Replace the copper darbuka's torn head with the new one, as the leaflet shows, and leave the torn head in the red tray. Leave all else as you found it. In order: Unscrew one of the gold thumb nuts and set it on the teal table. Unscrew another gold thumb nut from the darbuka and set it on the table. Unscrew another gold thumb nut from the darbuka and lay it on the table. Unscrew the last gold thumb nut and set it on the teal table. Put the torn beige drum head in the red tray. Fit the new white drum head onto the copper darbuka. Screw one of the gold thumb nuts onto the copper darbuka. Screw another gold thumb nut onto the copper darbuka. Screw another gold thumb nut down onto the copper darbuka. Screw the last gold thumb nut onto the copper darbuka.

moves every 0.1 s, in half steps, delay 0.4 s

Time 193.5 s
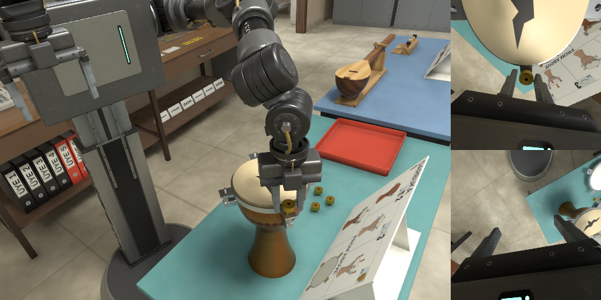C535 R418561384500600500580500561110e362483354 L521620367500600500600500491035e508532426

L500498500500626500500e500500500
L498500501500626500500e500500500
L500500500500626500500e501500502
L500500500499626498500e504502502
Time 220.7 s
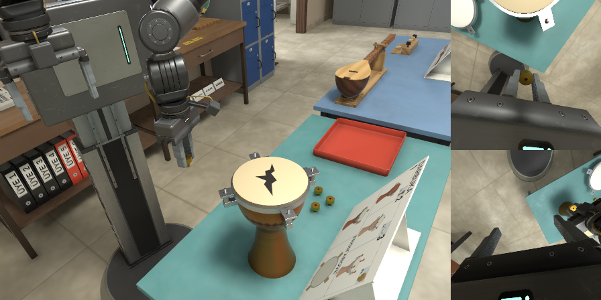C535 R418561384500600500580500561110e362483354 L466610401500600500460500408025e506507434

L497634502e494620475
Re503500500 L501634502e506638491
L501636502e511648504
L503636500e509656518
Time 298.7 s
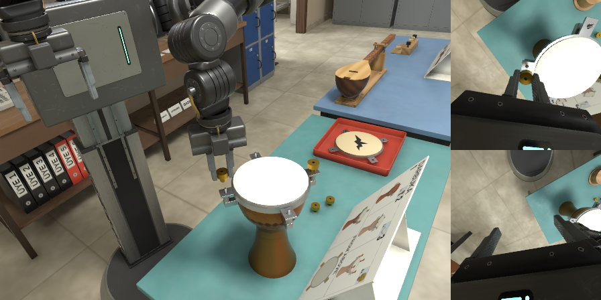C535 R417561384500600500580500560110e362484354 L488611386500600500598500520025e516521436

L500512500
L500512503
L500512503
L500512500
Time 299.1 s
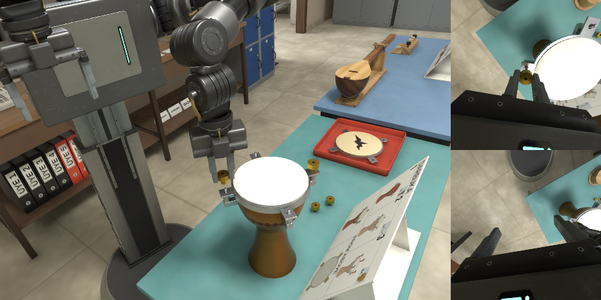C535 R417561384500600500580500560110e362484354 L488613386500600500598500519025e516522435

L500510500
L500510500
L500512500
L500512500
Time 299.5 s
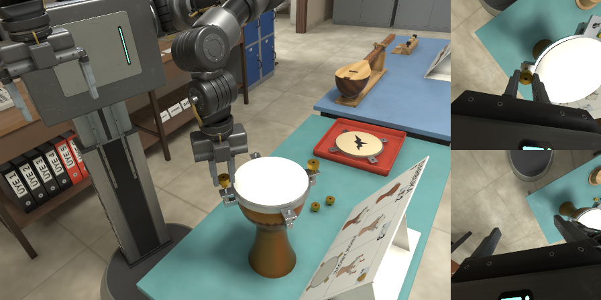C535 R418561384500600500580500560110e362484354 L488616386500600500598500519025e517524435

L500508500
hold
L500500500
hold
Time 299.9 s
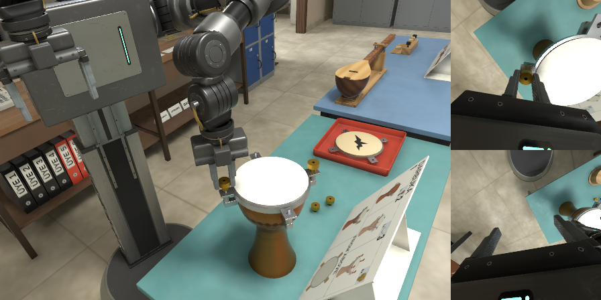C535 R417561384500600500580500560110e362484354 L488618386500600500598500520025e517526435

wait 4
L498500501500548500500
L498500501500598500500
L498500501500624500500e489474498
L498500501500626500500
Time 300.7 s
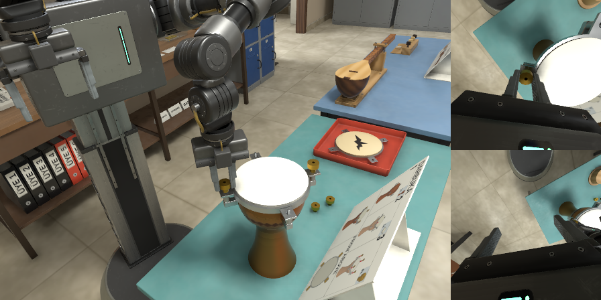C535 R417561384500600500580500560110e362484354 L488619386500600500598500520025e517526434

L498500501500626500500
L498500501500626500500e486474498
L500500500500626500500
L500500500500626500500
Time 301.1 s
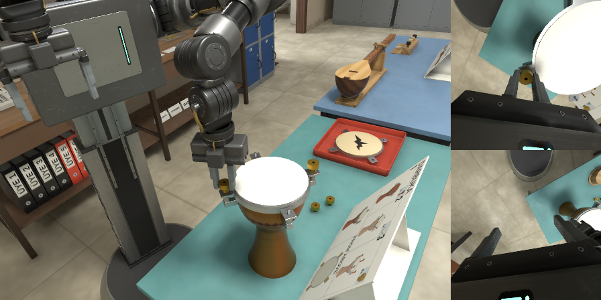C535 R418561384500600500580500560110e362484354 L488619386500600500594500466025e516524434

L500500500500626500500e480470497
L500500500500626500500e489484498
L500500500500626500500
L500500500500624500500e503502500
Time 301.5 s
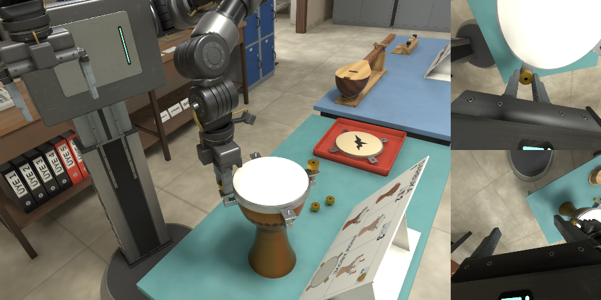C535 R418561384500600500580500560110e362484354 L488619386500600500534500406025e513519434

L500500500499626498500
L500500500500626500500e503502500
L500500500500626500500
L500500500500626500500e504506502
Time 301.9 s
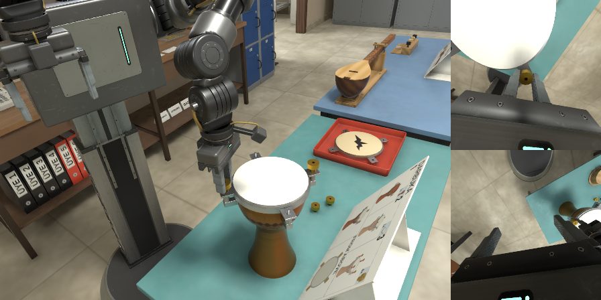C535 R417561384500600500580500560110e362484354 L488619386500600500449500414025e511515433

L500500500500626500500
L500500500500626500500e504504502
L500500500500626500500
L500500500500626500500e503504500
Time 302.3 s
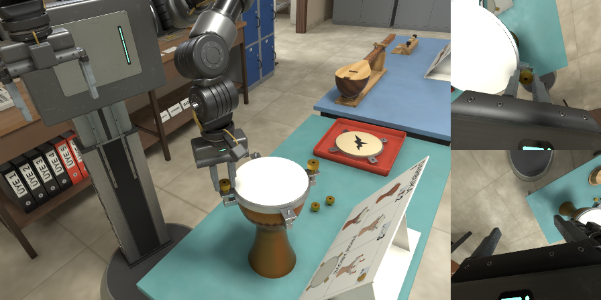C535 R418561384500600500580500560110e362483354 L488619386500600500401500485025e510515433

L499500498500626500500
L499500498500626500500e503504500
L499500498500626500500
L500500500500618500510
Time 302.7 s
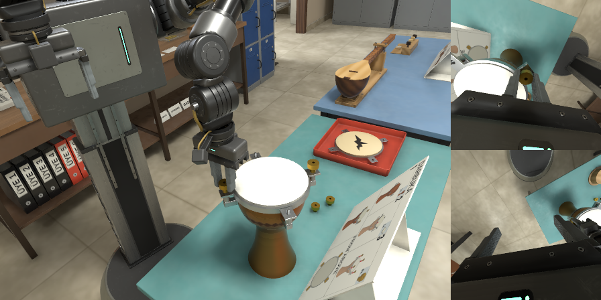C535 R418561384500600500580500560110e362484354 L488619386500600500426500567025e510515433

L500500500500578500500
L500500500500532500500
hold
L500500500500492500500
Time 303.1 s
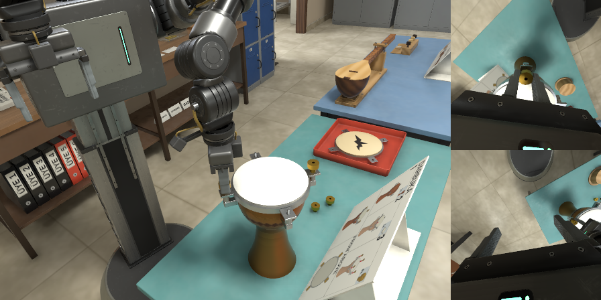C535 R418561384500600500580500560110e362484354 L488619386500600500505500600025e510515433

L500500500500450500500
L500500500500406500500
L500500500500380500500
L500500500500372500500
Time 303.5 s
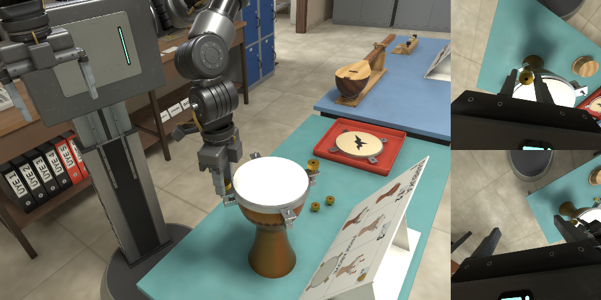C535 R417561384500600500580500560110e362484354 L488619386500600500539500592035e509513433

L501500502500374500500
L501500502500374500500e515522504
L500500500500376500500
L500500500500374500500
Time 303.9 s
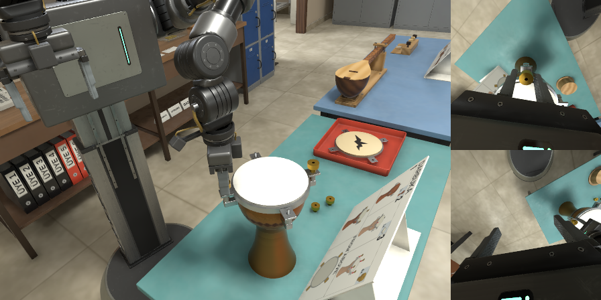C535 R417561384500600500580500560110e362484354 L488619386500600500486500599035e511516433

L500500500500374500500
L500500500500374500500
L498500501500372500500e507522500
L498500501500374500500e504516499
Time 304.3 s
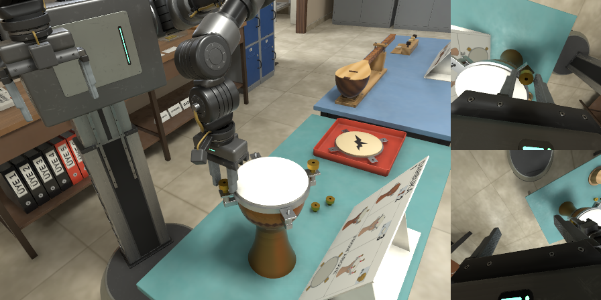C535 R418561384500600500580500560110e362484354 L488619386500600500414500552035e515521434

L500500500500374500500e499502498
L500500500500372500500
L500500500500372500500e496494498
L500500500500374500500
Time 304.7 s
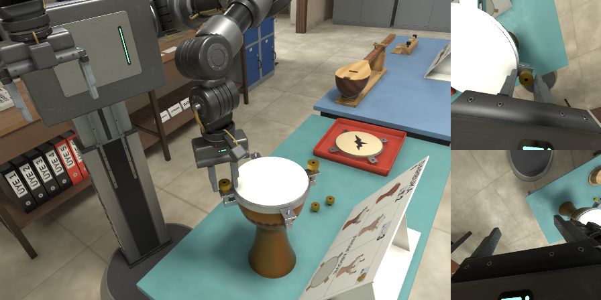C535 R418561384500600500580500560110e362484354 L488619386500600500403500477035e517527435

L500498500500376500500e496494498
L500500500500374500500e500500500
L500500500500374500500e497494500
L498500501501374502500e500500500
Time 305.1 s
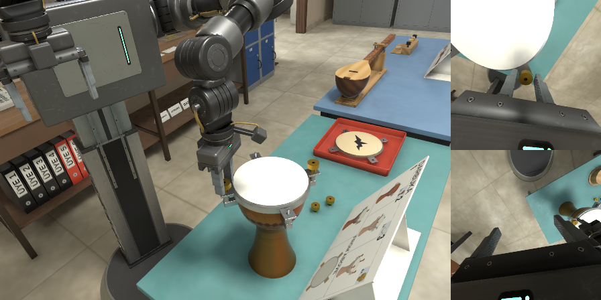C535 R417561384500600500580500560110e362484354 L488619386500600500467500406035e518528435

L498500501501376502500e499502498
L500500500500374500500e500500500
L501500502500372500500
L500498500500384500500e507514502
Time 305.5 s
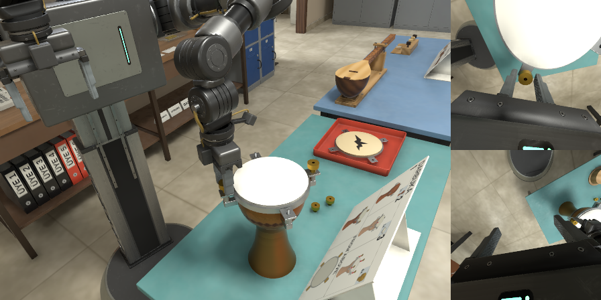C535 R417561384500600500580500560110e362484354 L488619386500600500542500409035e517527435

L500500500500422500500
L500500500500468500500
hold
hold
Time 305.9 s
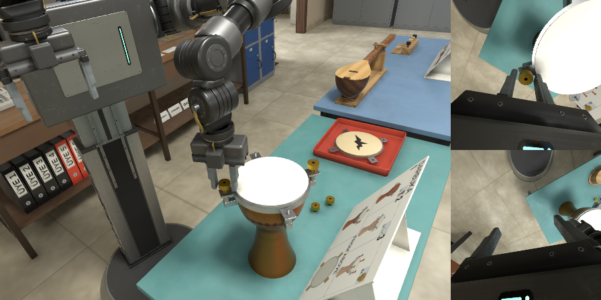C535 R417561384500600500580500560110e362484354 L488619386500600500599500485035e517528435

hold
L498500501500500500485
hold
L500500500
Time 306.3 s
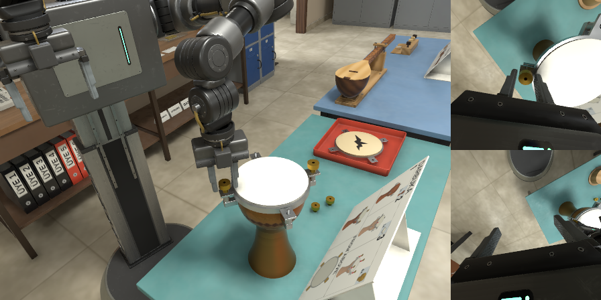C535 R417561384500600500580500560110e362484354 L488619386500600500598500520035e518530435

hold
hold
hold
L500500500500528500500
L500500500500574500500e494484499
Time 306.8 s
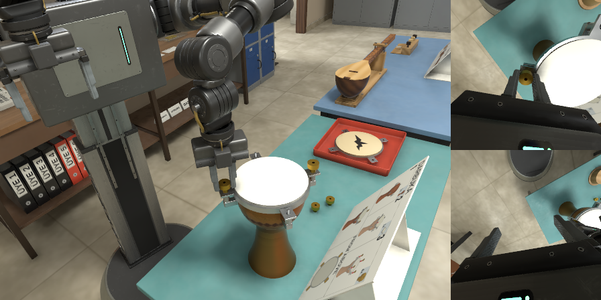C535 R417561384500600500580500560110e362484354 L488619386500600500598500520027e518530435

L500500500500610500500
L500500500500624500500e488472497
L500500500500626500500
L500500500500626500500
L500500500500626500500e485474496
